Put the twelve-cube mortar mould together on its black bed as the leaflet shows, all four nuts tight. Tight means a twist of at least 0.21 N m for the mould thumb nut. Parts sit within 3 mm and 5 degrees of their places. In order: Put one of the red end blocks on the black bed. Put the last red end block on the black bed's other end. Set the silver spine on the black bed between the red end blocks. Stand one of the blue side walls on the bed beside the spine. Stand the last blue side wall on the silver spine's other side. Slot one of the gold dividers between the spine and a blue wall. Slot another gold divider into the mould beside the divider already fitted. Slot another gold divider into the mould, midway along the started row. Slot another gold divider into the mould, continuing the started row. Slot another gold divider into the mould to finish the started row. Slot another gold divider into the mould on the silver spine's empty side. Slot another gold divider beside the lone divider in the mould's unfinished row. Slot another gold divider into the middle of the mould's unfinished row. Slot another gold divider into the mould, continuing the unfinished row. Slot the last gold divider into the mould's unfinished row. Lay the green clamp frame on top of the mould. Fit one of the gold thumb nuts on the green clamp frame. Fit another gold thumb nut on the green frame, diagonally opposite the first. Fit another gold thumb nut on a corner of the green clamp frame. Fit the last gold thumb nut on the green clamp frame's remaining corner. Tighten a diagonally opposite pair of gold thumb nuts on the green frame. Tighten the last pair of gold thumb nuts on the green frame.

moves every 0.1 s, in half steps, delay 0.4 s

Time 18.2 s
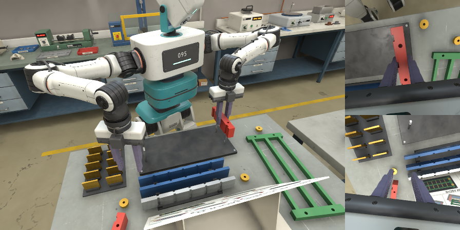C536 R464623347500600500599500487050e401559387 L555634412500600499598501522025e610559463

L498496499
L500496500
hold
hold
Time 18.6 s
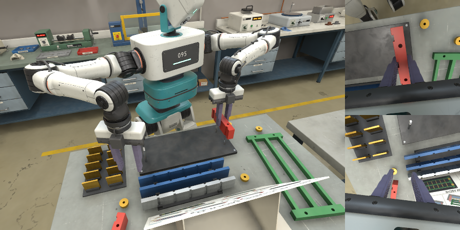C536 R464623347500600500599500487050e401559387 L555636412500600499598500522025e610560463

hold
L499498502
L497498500
hold
L498500499
L500502500
hold
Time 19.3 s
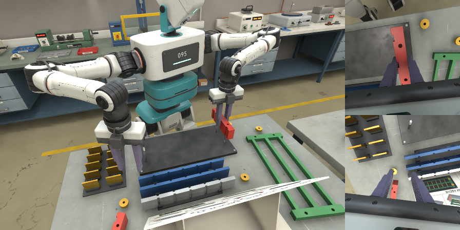C536 R464623347500600500599500487050e401559387 L555636412500600499598500522025e610560463

hold
hold
L500500500
L500504500
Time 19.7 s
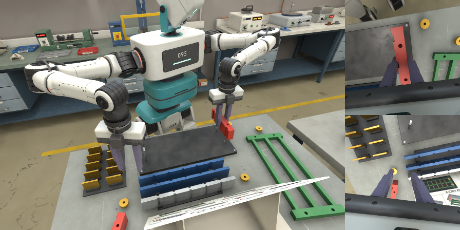C536 R464623347500600500599500487050e401559387 L555637412500600499598500522025e610560463

L500514500
L500522500
L499528502e498506496
L499532502
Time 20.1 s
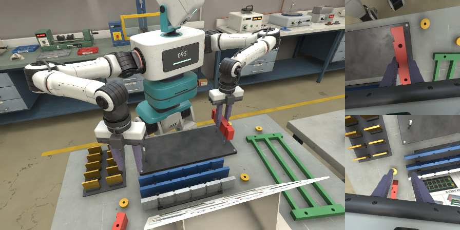C536 R464623347500600500599500487050e401559387 L555637412500600499598501522025e610561463

L500532500
L500532500
L500530500
L499524502
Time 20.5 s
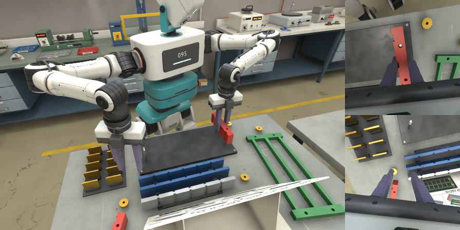C536 R464623347500600500599500487050e401559387 L555643412500600499598500522025e610563462

L500514500
L500508500
hold
hold
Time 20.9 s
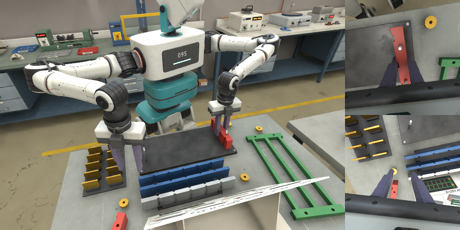C536 R464623347500600500599500487050e401559387 L555651412500600499598501522025e610567462

R497498488500500500496 L500500500500500500520
R491498471
R485508446
R480520426e520506483
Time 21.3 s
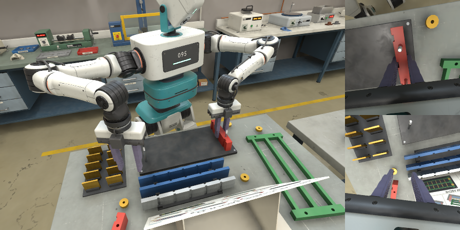C536 R464623347500600500599500487050e401559387 L555653412500600499598501522025e609568461

R479536417500502500500
R477548416
R477554416 L502492501
R479558417 L500478500
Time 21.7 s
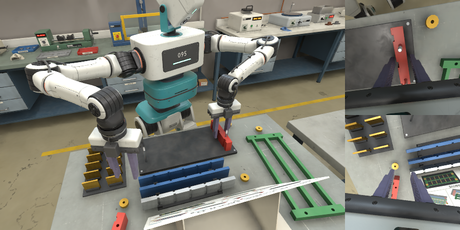C536 R462624338500600501599500487046e403559385 L555653412500600499598500522045e609568461

R481554419 L500458500
R480546423 L500442503
R486532442 L508428506500496500500e507456518
R491520461496502499500 L522422511502492501500
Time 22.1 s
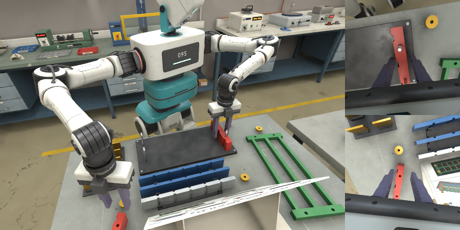C536 R457635320500600502599500486046e411560379 L555652412500600499598500522045e610568461

R497508480 L542424524502486501500
R499502494 L558430536500478500500
L572442544501474498500
L581456548503472500500
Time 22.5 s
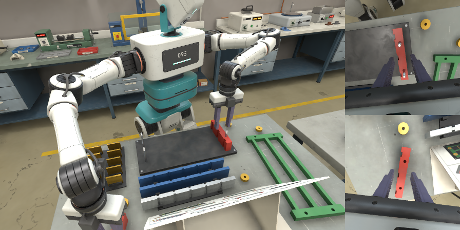C536 R453644305500600501599500486046e423565373 L556638413500600499597501524045e610561464

L586474549503470500500e534494585
L586488551503468500500e530500587
L588496553501468498500e526510586
L589500551501470498500e521516585
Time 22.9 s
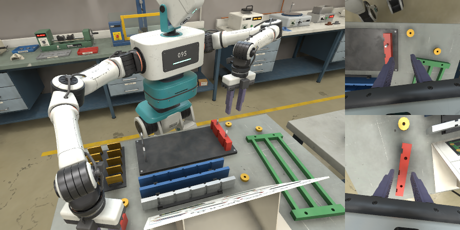C536 R453645304500600500599500485046e424566372 L570623421500600499592501540045e617555477

L589502551501470498500e515520584
L588500553501468498500e509520582
L588500553501468498500e503516577
L589500551503470500500
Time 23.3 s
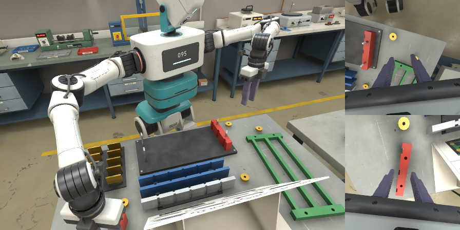C536 R453645304500600500599500485046e424565372 L590621433500600499579501561045e625555497

L589500551502470501500
L586502551501468498500
L583508549501470498500
L577512544501472498500
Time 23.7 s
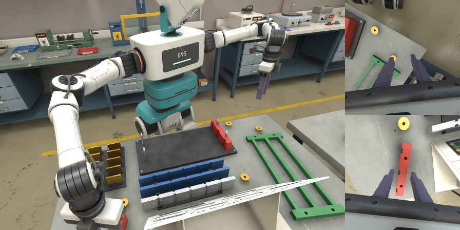C536 R453645304500600500599500485046e424566372 L609621445500600499562501578045e627560516

L558510533501480498500
L536506519501488498500
L518504509
hold
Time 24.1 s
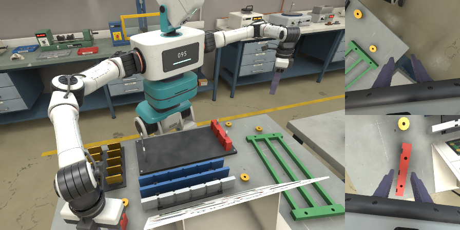C536 R453645304500600500599500485046e424566372 L628622456499600500542501591045e626565529

hold
hold
R500506500
R500514500
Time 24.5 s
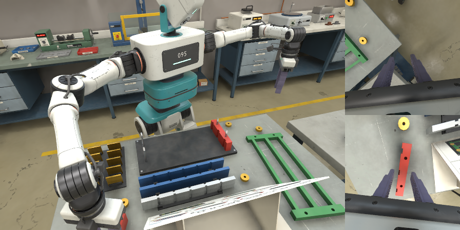C536 R453645304500600500599500485046e424566372 L635623460499600500535500594045e625567533

R501524498
R501534498
R500538500
R500536500
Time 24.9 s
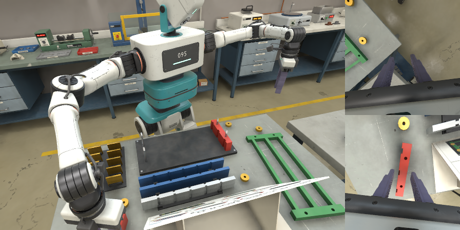C536 R453646304500600500599500485046e424566372 L635624460500600500535500594045e625567533

R500528500
R500518500
hold
hold
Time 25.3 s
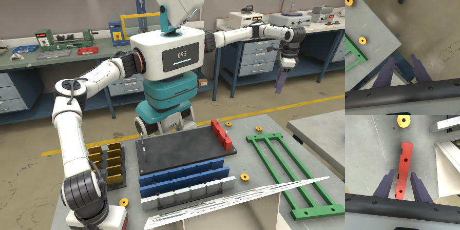C536 R453653304500600500599500485046e425569372 L635624460500600500535500594045e625567533

hold
R498500499500498500460
R500500500500498500460
R500500500500500500460
R500500500500502500466
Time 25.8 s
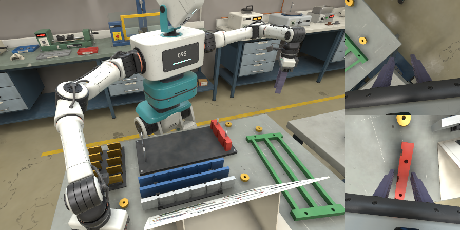C536 R453657304500600500599500485046e426571371 L635623460500600500535500594045e625567533

hold
hold
R500494500
R500484500
